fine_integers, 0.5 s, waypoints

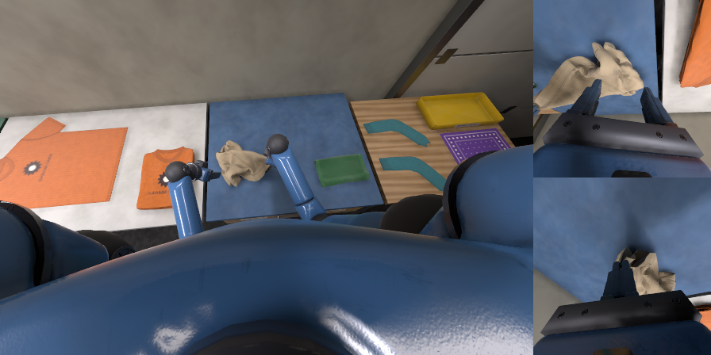R 481 -80 984, 25 0 -97, -87 44 -23, 3. L 453 214 981, 39 -23 -89, 49 87 0, 70. Base. Head -6 67. Camera 88 -6 1725, 38 -4 -92, -11 -99 0
48085,-8001,98406,-15476,24764,-1972,344,45307,21416,98148,6826,25932,-1674,7000,0,0,0,-1057,11736

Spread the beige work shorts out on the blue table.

49776,-7148,103942,-15672,23638,-2872,553,44590,21202,97835,7428,25081,-2177,7000,-1,11,1,-1057,11736
